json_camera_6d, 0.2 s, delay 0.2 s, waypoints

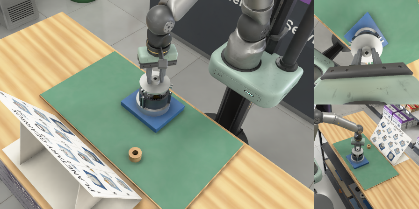R -6 -82 1001, -7 64 77, -97 12 -19, 29. Camera 866, 8 -64 -76
{"arm": {"position": [-0.006, -0.082, 1.001], "rotation": [0.216, 0.762, -0.611, -0.974, 0.125, -0.189], "gripper": 0.029}}

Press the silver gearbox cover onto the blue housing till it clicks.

{"arm": {"position": [-0.007, -0.071, 1.015], "rotation": [0.215, 0.757, -0.617, -0.974, 0.117, -0.196], "gripper": 0.000}}
